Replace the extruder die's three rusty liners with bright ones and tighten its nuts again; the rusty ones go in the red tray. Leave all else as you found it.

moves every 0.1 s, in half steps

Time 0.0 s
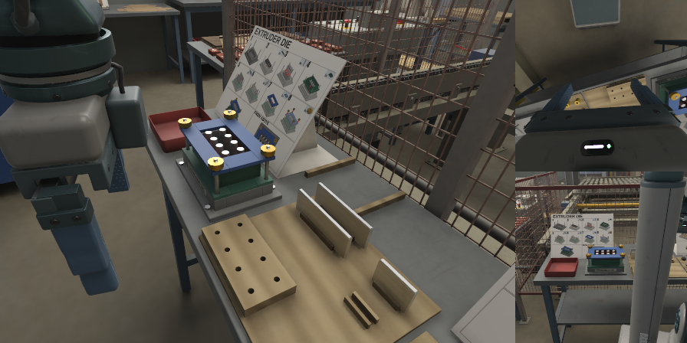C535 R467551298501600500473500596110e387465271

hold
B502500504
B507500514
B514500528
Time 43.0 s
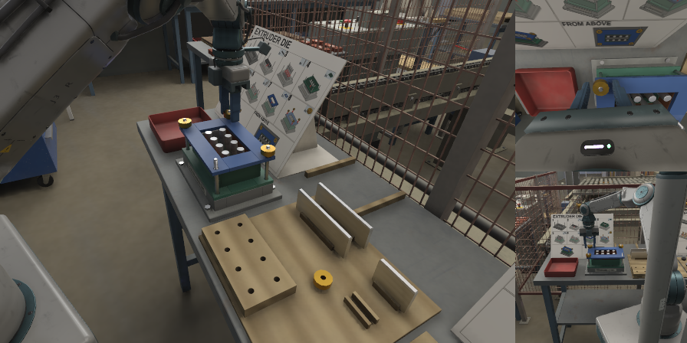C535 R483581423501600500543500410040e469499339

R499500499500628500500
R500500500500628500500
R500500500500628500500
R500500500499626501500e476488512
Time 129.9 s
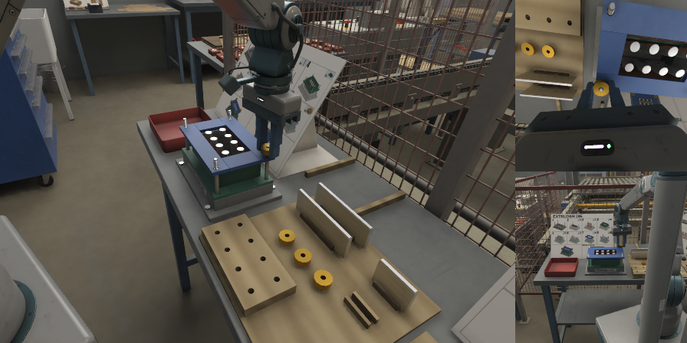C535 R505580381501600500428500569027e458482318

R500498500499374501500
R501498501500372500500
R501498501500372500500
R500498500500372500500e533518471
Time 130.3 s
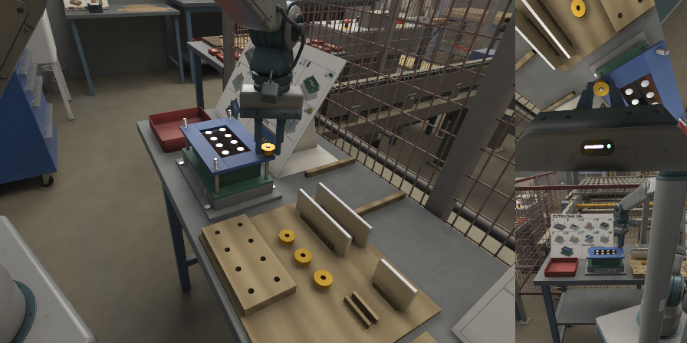C535 R506580381501600500401501489027e463485313

R500498500501374501500
R499498501500374503500
R499498501500372500500
R499498501500372500500
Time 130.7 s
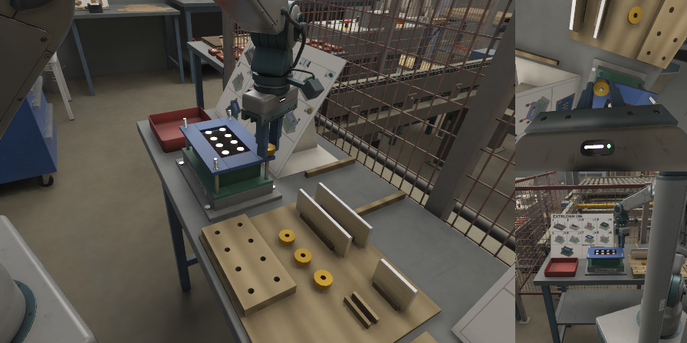C535 R506580382501600500445501416027e469489308

R499498501499372501500e539532471
R500498500499372501500
R500498500500372503500
R500498500499382501500
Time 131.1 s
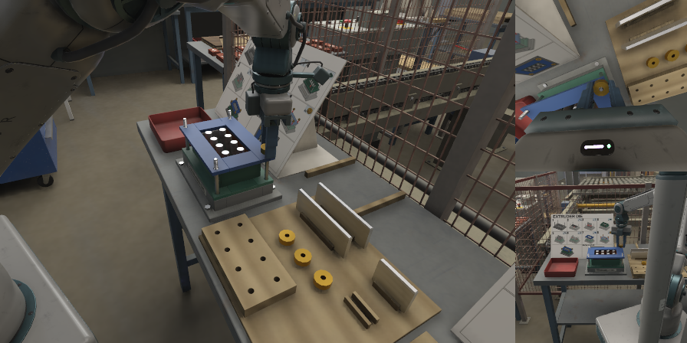C535 R506580382501600500530500404027e477495302

R500498500500422500500
hold
R500498500500494500500
hold
hold
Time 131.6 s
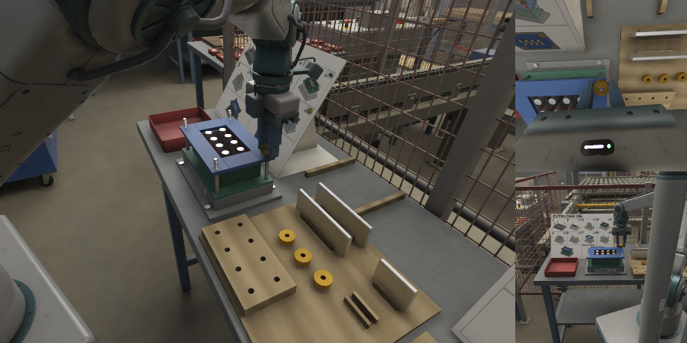C535 R506580382501600500551500414027e479498301

R500498500500550500514
R500498500500598500512e476476515
R497498500500626500500
R497500500500626500500
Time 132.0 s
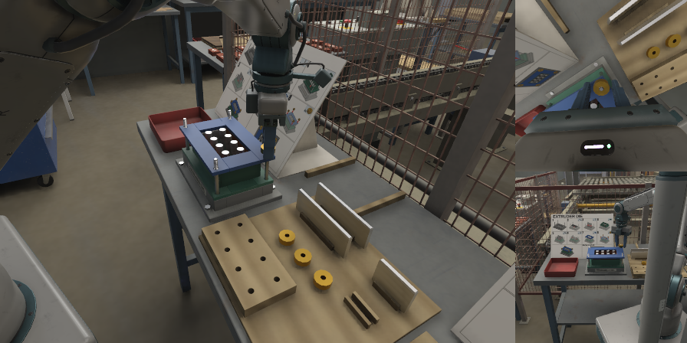C535 R506580382500600500490500401039e475494303

R499500499500628500500
R500500500500626500500
R500500500500626500500e471476525
R500500500500626500500
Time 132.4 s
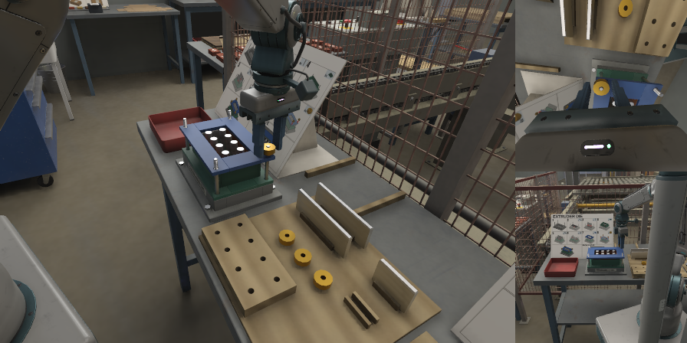C535 R506580382500600500417500444039e468488309

R500500500500628500500
R500500500499628499500
R500500500499628499500
R500500500500626500500e475488523
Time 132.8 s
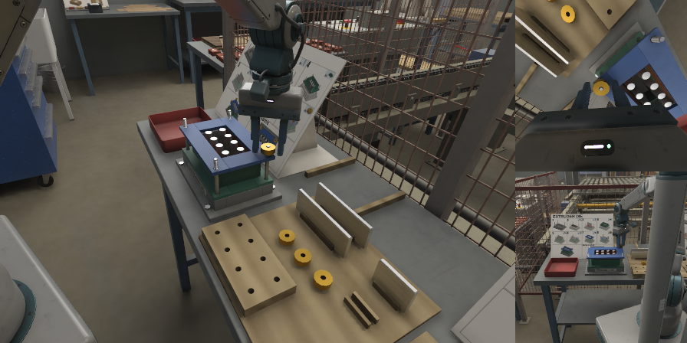C535 R506580382501600500404501528039e462484315

R500500500500626500500
R500500500500628500500
R499500501500628500500
R500500500500626500500
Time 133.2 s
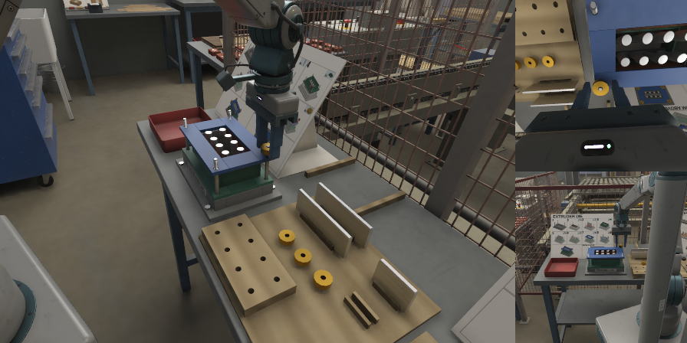C535 R505580382500600500460500592039e457482320

R501500499500626500500e481494518
R500500500500628500500
R499500499500628500500
R499500501500626500500
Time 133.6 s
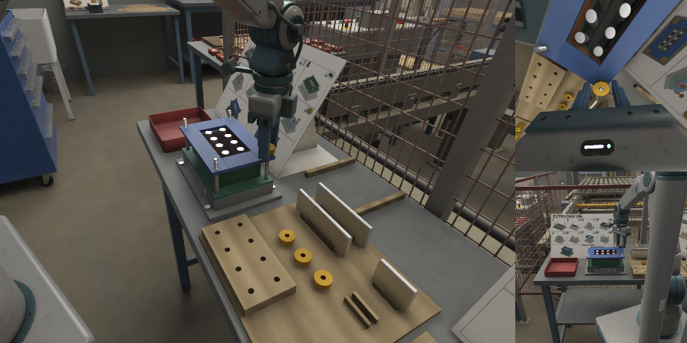C535 R505580382500600500546500589039e453480324

R500500500499626499500
R500500500499628499500
R500498500500628500500e484498518
R500498500500628500500
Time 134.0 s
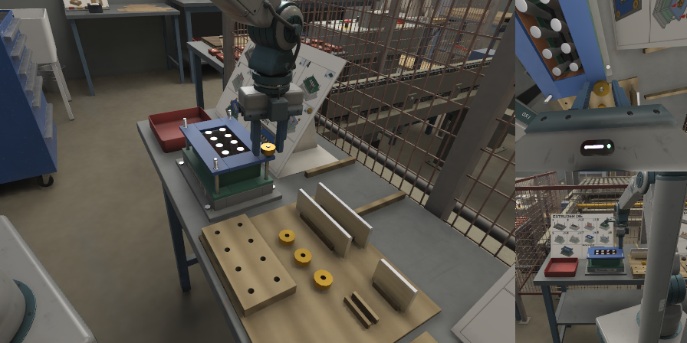C535 R505580382500600500598500522039e448480329

R501500499500626500500
R499500501500618500500
R500500500500578500500
R501500499500534500500
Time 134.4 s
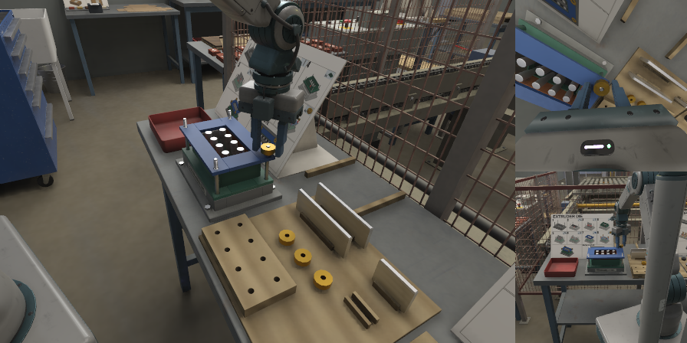C535 R506580382500600500590500456039e445480332

hold
hold
hold
R500500500500450500479
R500500500500402500500e516500479
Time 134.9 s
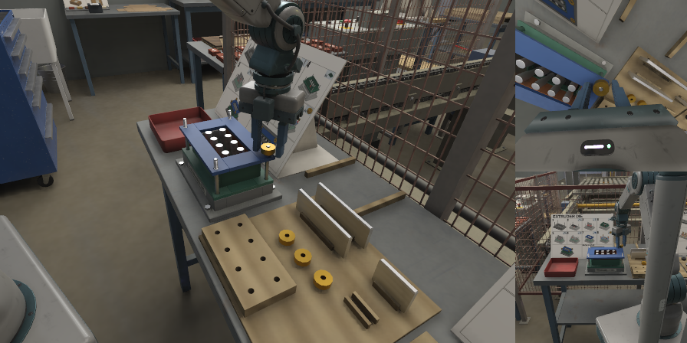C535 R506580382500600500594500465028e446480332

R500498500500374500500
R500498500500374500500
R500498500500372500500
R500498500500372500500
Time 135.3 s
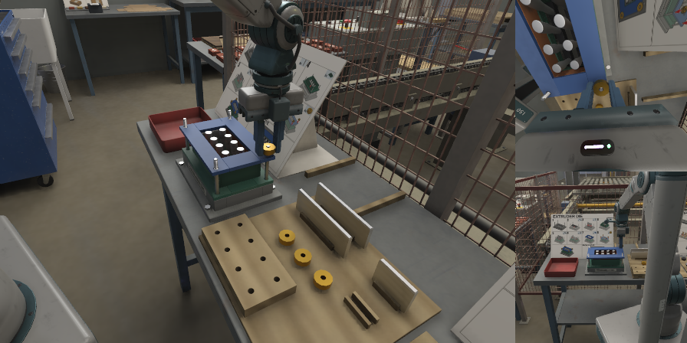C535 R506580382501600500587500549027e449480328

R500498500500372500500e523502475
R500498500501372501500
R500498500501372501500
R500498500500374500500
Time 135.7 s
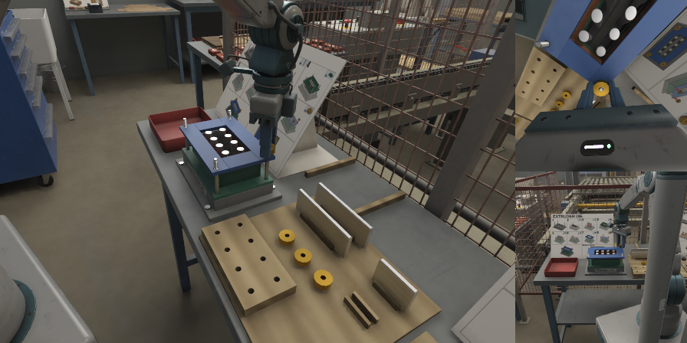C535 R505580382500600500518500598027e454480323

R500498500500374500500
R500498500500372500500
R500498500500372500500e526512472
R501498501501372501500
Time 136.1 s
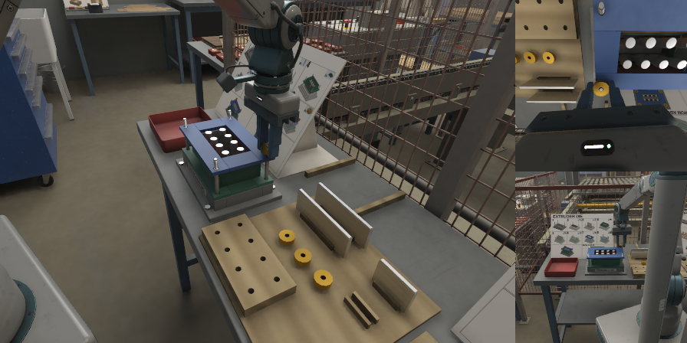C535 R505580381501600500436501577027e458482318

R501498501501374501500
R501498501500374500500
R500498500500372500500
R500498500500372500500e533518471
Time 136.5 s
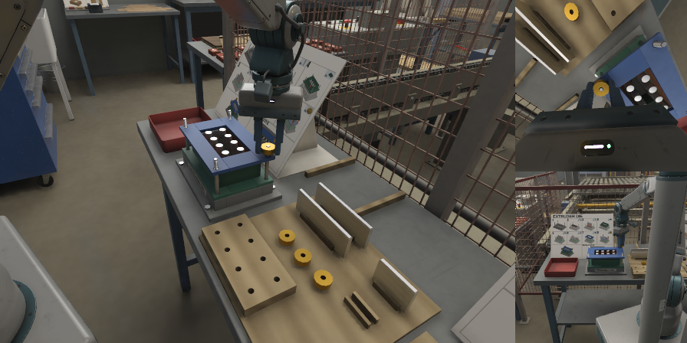C535 R506580381501600500400501500027e463484313

R500498500499372501500
R499498501500372503500
R499498501500372503500
R499498501501374501500
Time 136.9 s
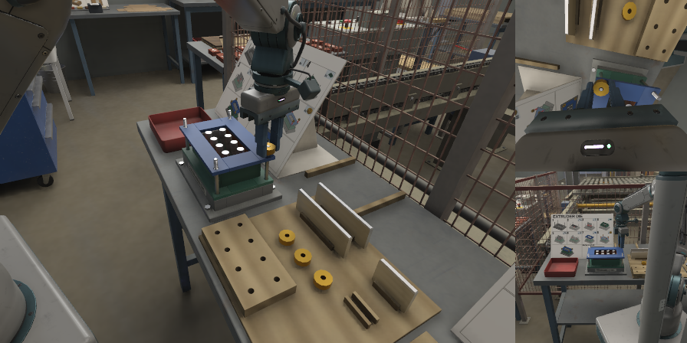C535 R506580382501600500437500423027e470489308

R500498500500374500500e536532471
R500498500500372500500
R500498500500372503500
R500498500499380501500
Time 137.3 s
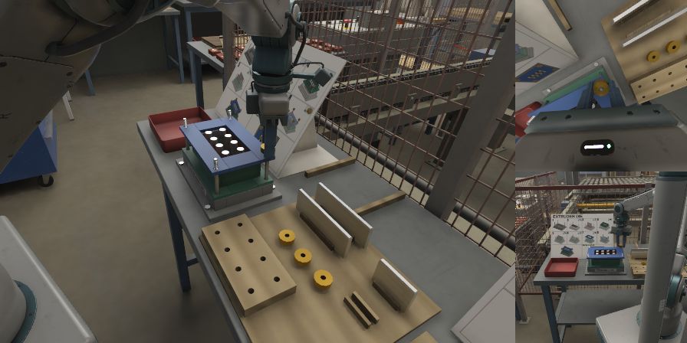C535 R506580382501600500519500402027e477495302

R500498500500422500500
R500498500500468500500
hold
R500498500500500500500
hold
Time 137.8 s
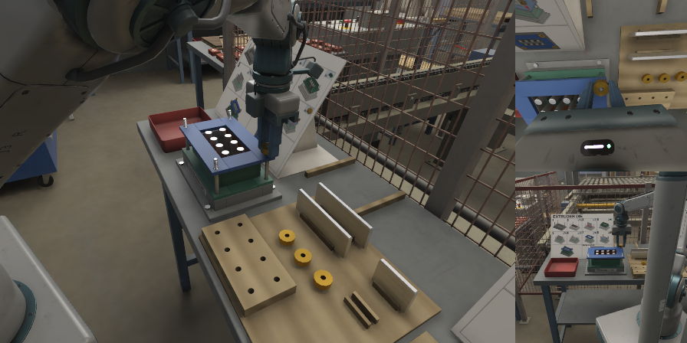C535 R506580382501600500551500414027e479498301

R500498500500526500515
R500498500500572500512e483480511
R497498500500610500500
R497500500500626500500
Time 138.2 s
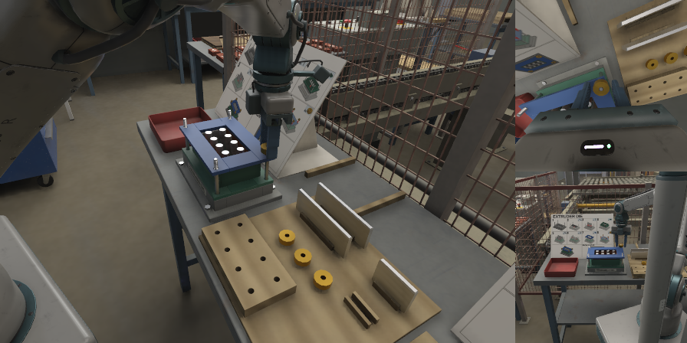C535 R506580382500600500512500401039e476494303

R500500500500628500500e465468525
R500500500500628500500
R500500500500628500500
R500500500499626499500e467476526
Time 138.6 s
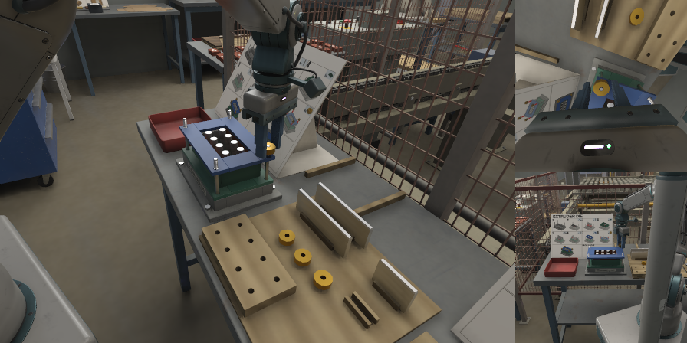C535 R506580382500600500431500428039e469488308

R500500500499626499500
R500500500500626500500
R500498500500628500500
R499500499500628500500e474486525
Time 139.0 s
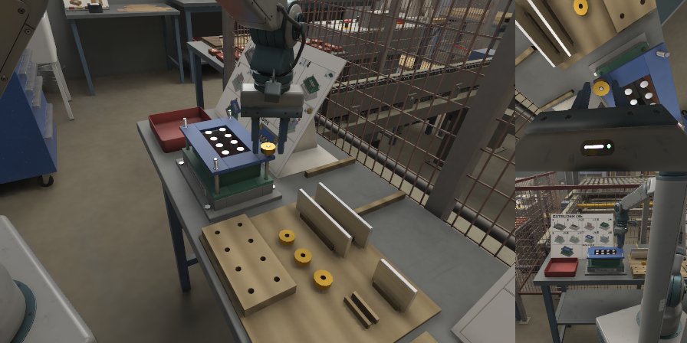C535 R506580382500600500400500507039e463484314

R500500500500628500500
R500500500500626500500
R499500501499626499500
R500500500499626499500
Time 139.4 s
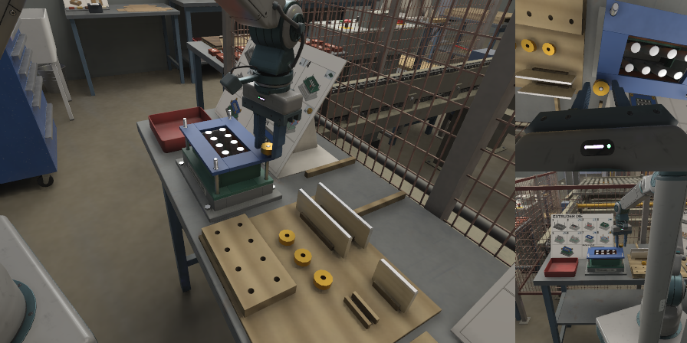C535 R506580382501600500441500581039e457482319

R500500500500628500500e481494521
R500500500500628500500
R500500500500628500500
R500498500500626500500
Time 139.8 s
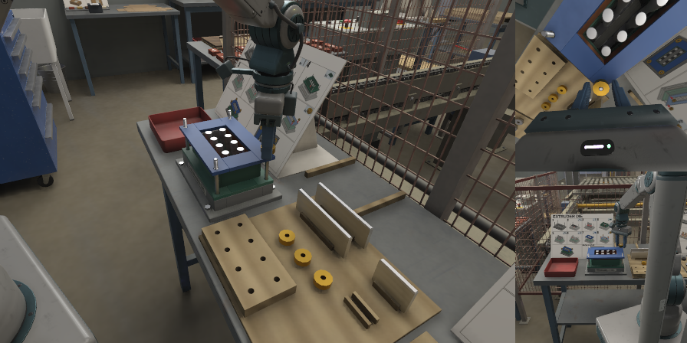C535 R506580382500600500525500597039e453481324

R500500500500626500500
R500500500500626500500
R500500500499628499500e484498518
R500500500499628499500
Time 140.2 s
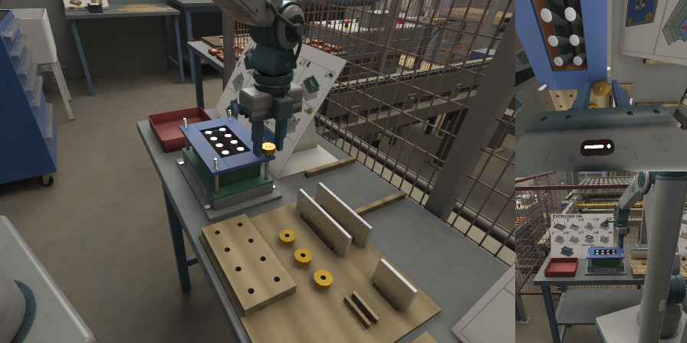C535 R506580382500600500590500543039e449480328

R501500499500628500500
R500500500500626500500
R500498500500600500500
R500500500499554499500
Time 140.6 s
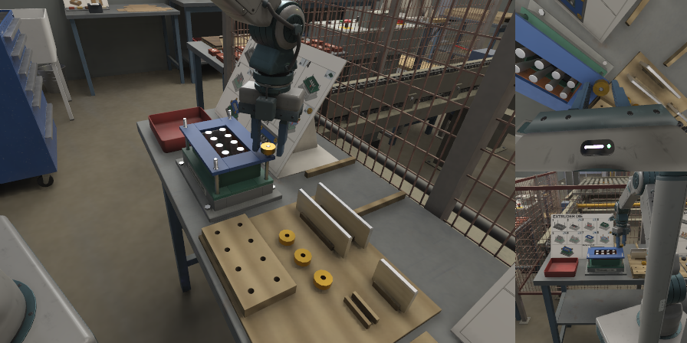C535 R506580382500600500593500462039e446480332

R500500500
hold
hold
R500500500500452500479
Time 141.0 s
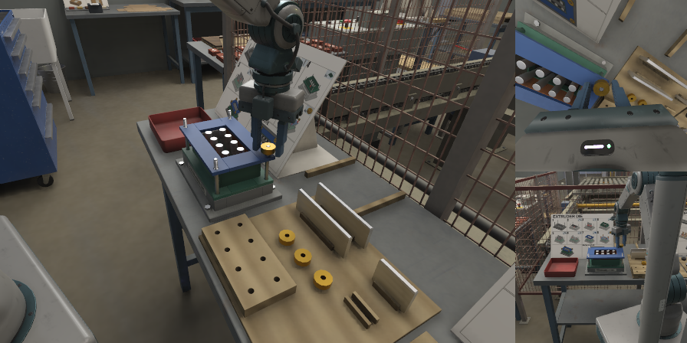C535 R506580382501600500590499456039e445480332

R500500500501406501500
R501500499501380501500e522500474
R499498499500378500500
R499498499500378500500
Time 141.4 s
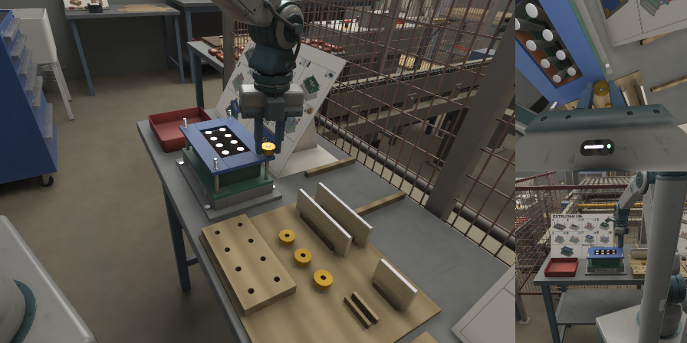C535 R506580382501600500597499526027e448480328

R500498500501378501500
R500496500501378501500
R500496500500376500500
R500496500500376500500e523504475
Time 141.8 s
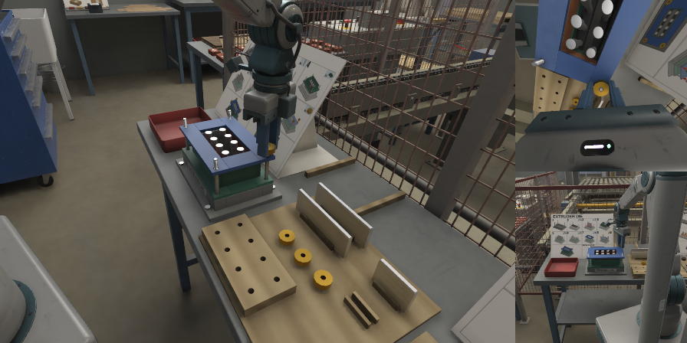C535 R505580382501600500545500589027e451480325

R500494500501378501500
R500494500501378501500
R501494501500378500500
R501492501500378500500
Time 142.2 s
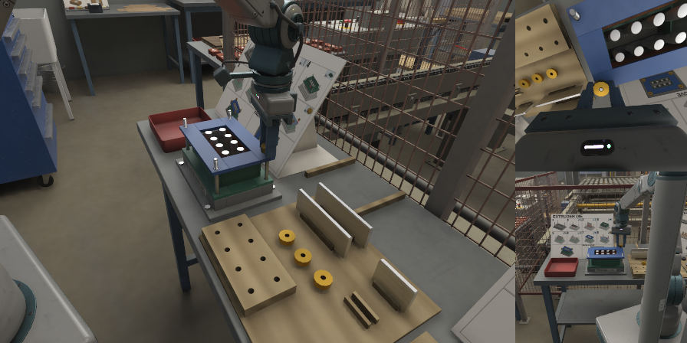C535 R505580381501600500463500593027e456481320

R501492501500378500500e525510474
R501492501500378500500
R501492501500378500500
R501492501500378500500
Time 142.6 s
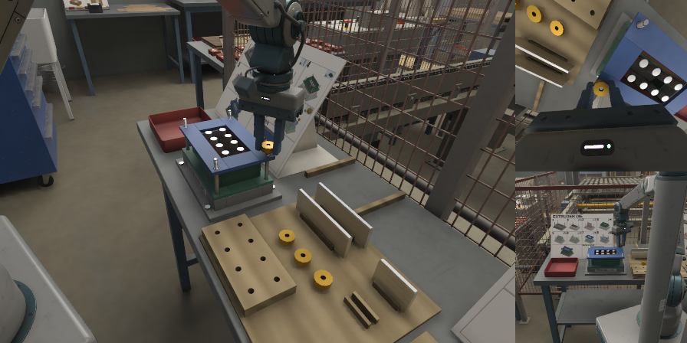C535 R506579382501600500406501534027e461483315

R500500500500376500500
R500500500501376501500e532518473
R500500500500386500500
R500500500500426500500
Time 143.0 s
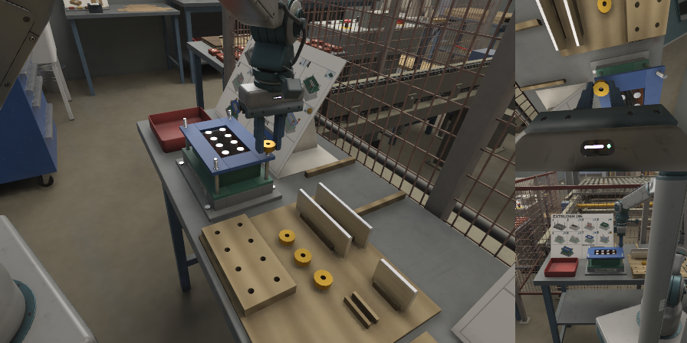C535 R506579382501600500411501453027e466486310

R499502501500468500500
hold
hold
hold
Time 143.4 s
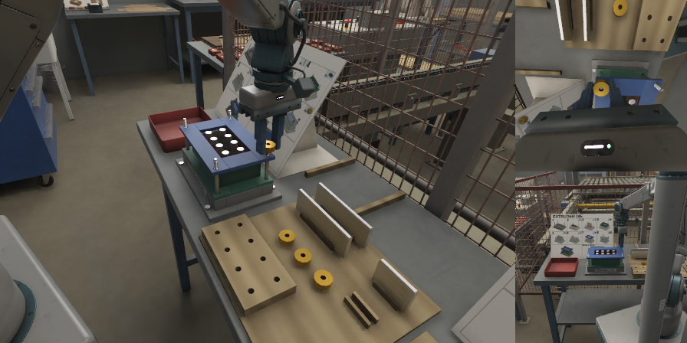C535 R506579382501600500419501441027e467487310

R500482500
R499464499500504500500
R499448493500524500500
R502450482500550500500
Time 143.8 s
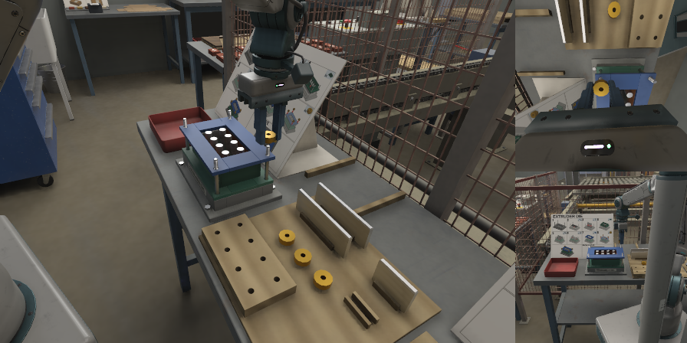C535 R506572381501600500413501450027e464484309

R507472455500578500500
R509502428500596500500e461472476
R509534417500604500500
R511558421499606501500
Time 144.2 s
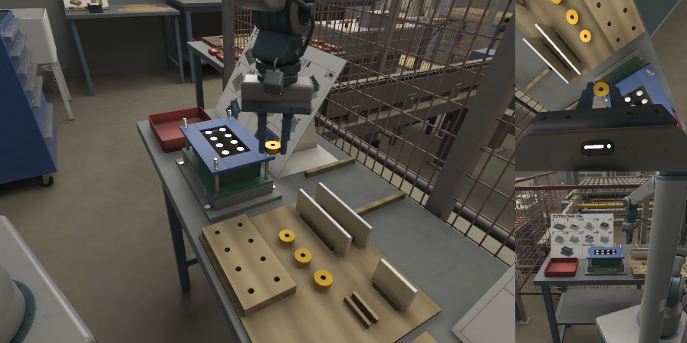C535 R507574367501600500401501513027e457479305

R510578438499608501500
R507588455500606500500
R504588472500596500500
R500580483500582500500
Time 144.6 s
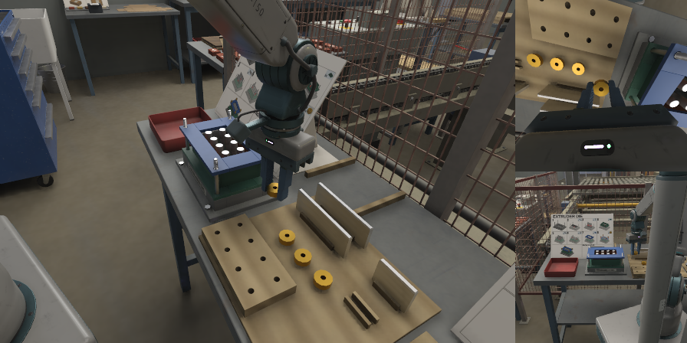C535 R509591359500600500433500574027e458480308

R500560492499558499500
R500540497499538499500
R500518500500518500500
hold
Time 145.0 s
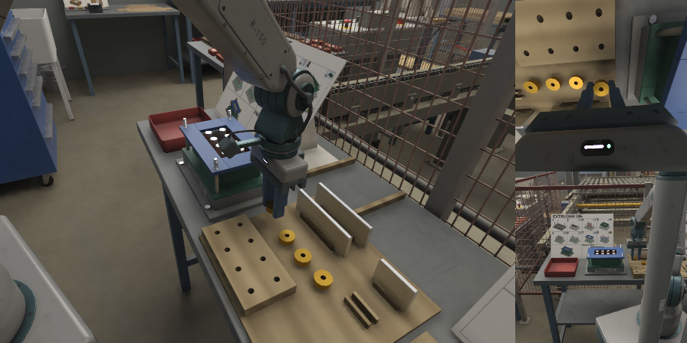C535 R509598358500600500452500588027e460482311

hold
hold
hold
R500512500e509506497
R500524500e514510500
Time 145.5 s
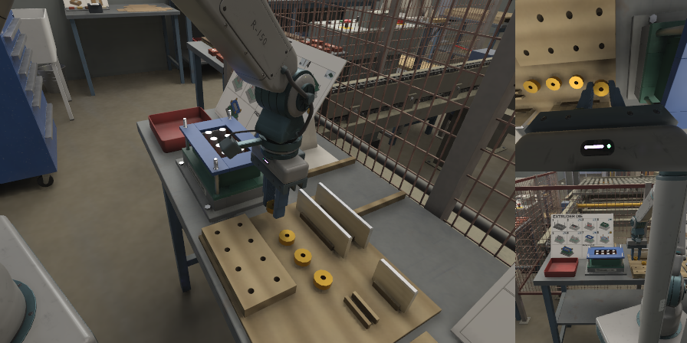C535 R509599358500600500452500588027e461483311

R500534500500502500500e518514505
R500530500e515512507
R499526499e513510505
R500518500
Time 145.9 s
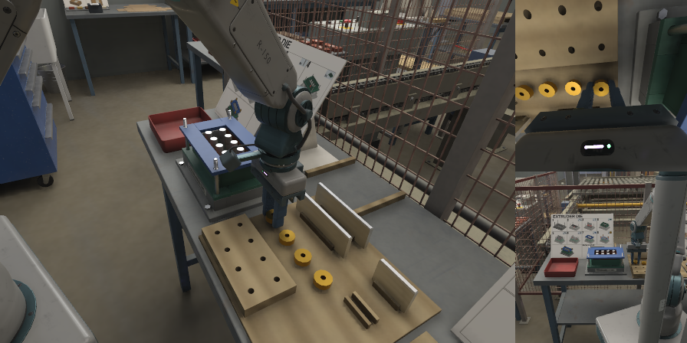C535 R509605358500600500452500588027e464485312

R500512500
hold
hold
R500502500500500500515
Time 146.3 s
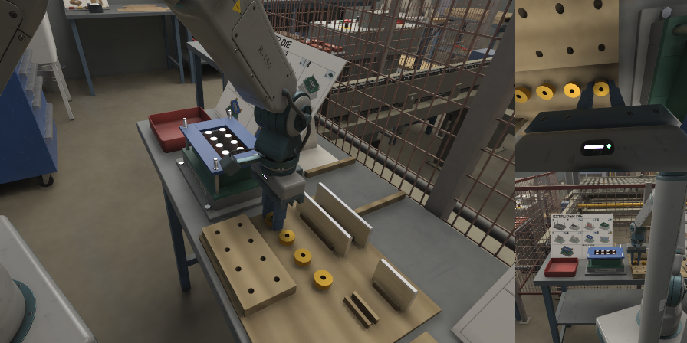C535 R509606358500600500452500588027e465486313

hold
hold
hold
R500490500
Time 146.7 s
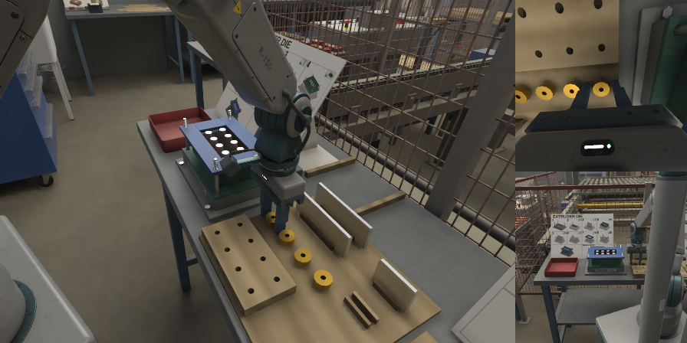C535 R509606358500600500452500588042e465486313

R500474500
R497448503
R494424506
R488404514
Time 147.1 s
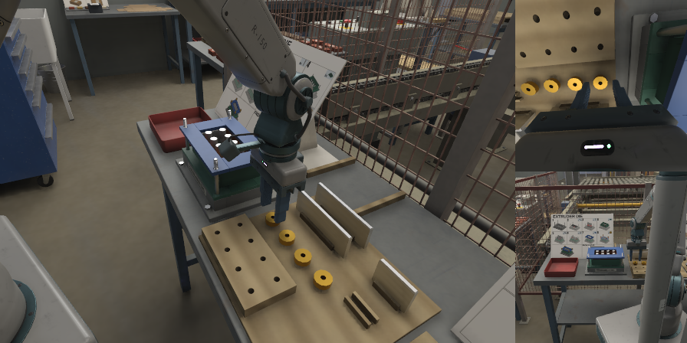C535 R508597359500600500452500588042e460482311

R478394526
R461400543500500500504
R446416562
R440450568
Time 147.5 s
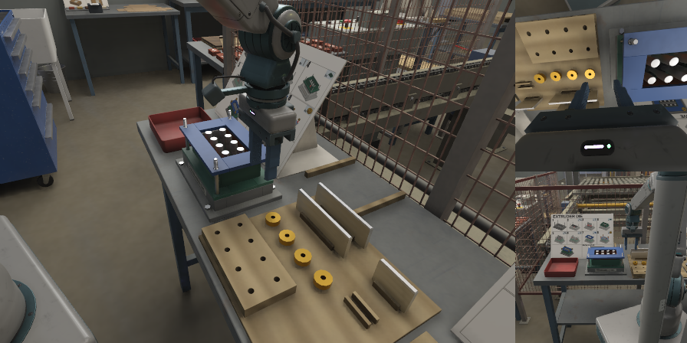C535 R501578366501600500453500588046e448475311

R442486566
R458512548e504504518
R475526526
R493524510500500500503
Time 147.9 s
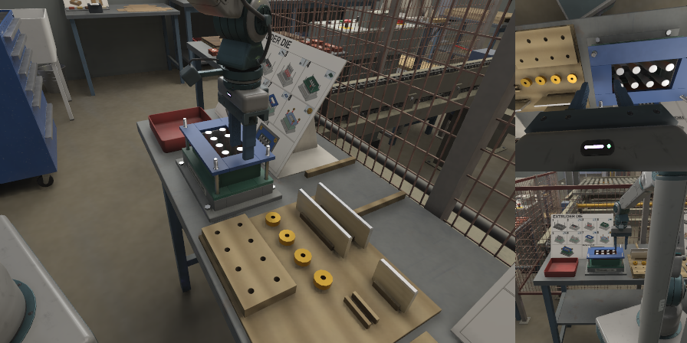C535 R492578377500600500453500588046e447475315

hold
R500502500500500500494
hold
hold
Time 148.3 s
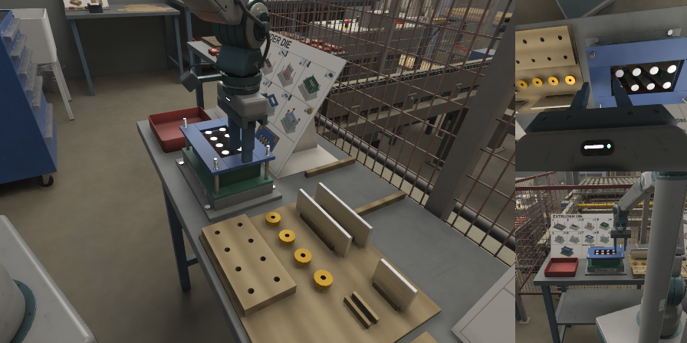C535 R492579377500600500453500588043e448475315

hold
hold
R500504500
R500508500500498500500
R500512500
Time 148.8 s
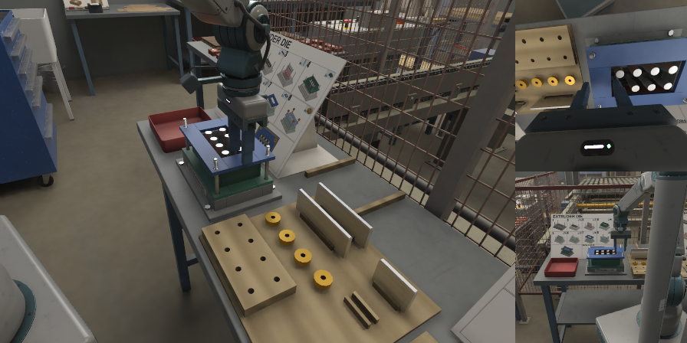C535 R492580377500600500452500588043e448476315

R500512500
R500512500
R500512500
R500510500
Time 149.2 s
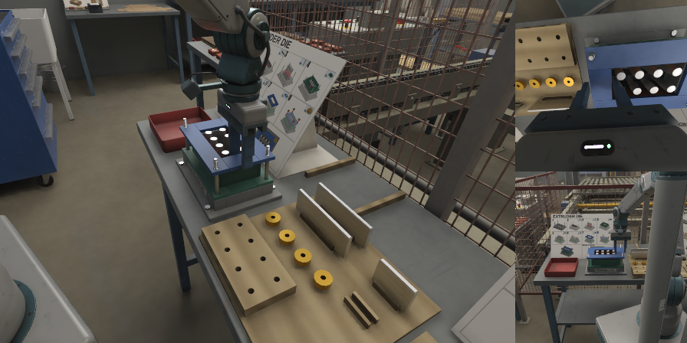C535 R492583377500600500452500588043e449476316

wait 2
R500500500
hold
R500500500500500500483
hold
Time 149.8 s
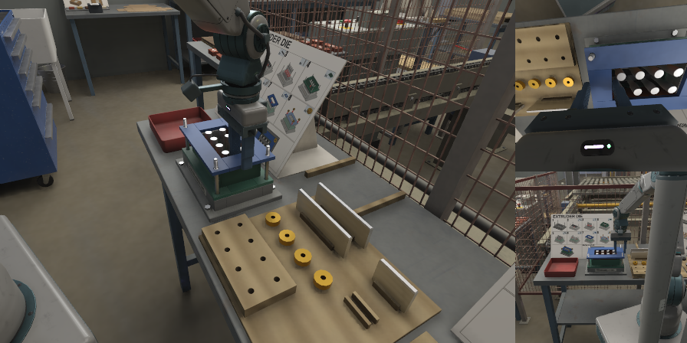C535 R492583377500600500452500588039e450477316

hold
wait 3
R500482500
R500464500
R500448503
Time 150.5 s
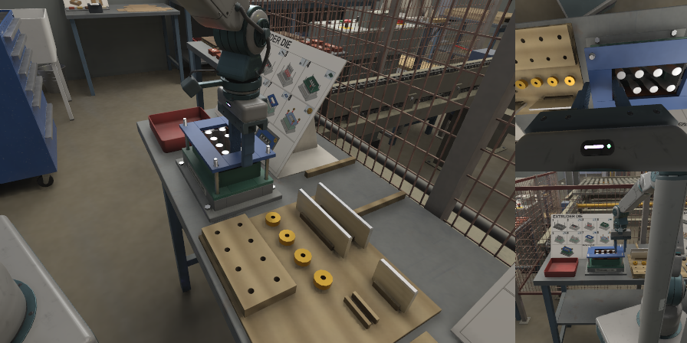C535 R492580377501600499452501588040e448476316

R499442501
R500442500
R502442496
R507448469
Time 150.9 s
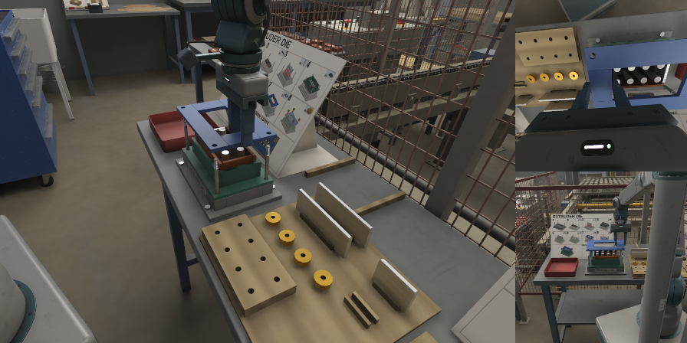C535 R492569377501600499452501588040e443473314

R514452440
R522464402
R527476380
R530484369
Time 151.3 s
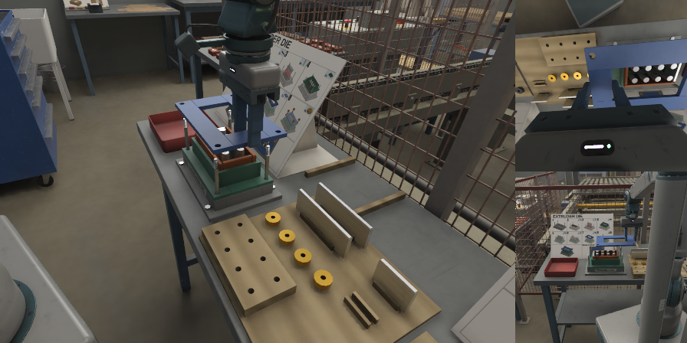C535 R496562360501600499451501587040e435469306

R532484368
R532484368
R530492369
R527524380
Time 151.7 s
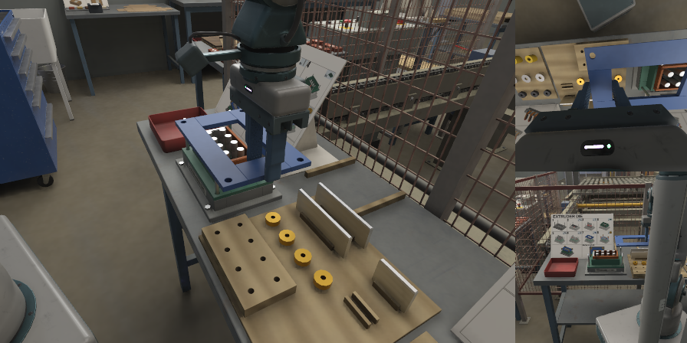C535 R502560333501600499451501587040e428467301

R525560399
R519598427e552514473
R513618455
R505620476
